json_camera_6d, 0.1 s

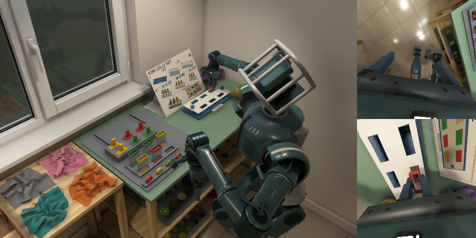R 219 -216 2036, -1 80 60, -73 -42 54, 21. L 61 243 1154, -1 80 60, -7 -60 80, 110. Base. Camera 1136, 0 -80 -60
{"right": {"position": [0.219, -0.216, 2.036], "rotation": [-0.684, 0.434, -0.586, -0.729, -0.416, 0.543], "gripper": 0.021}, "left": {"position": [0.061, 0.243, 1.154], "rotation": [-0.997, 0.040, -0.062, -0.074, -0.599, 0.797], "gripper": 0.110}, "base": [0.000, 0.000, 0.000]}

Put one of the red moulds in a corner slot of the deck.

{"right": {"position": [0.219, -0.216, 2.036], "rotation": [-0.684, 0.433, -0.587, -0.729, -0.416, 0.543], "gripper": 0.034}, "left": {"position": [0.061, 0.243, 1.154], "rotation": [-0.997, 0.041, -0.063, -0.074, -0.599, 0.797], "gripper": 0.110}, "base": [0.000, 0.000, 0.000]}
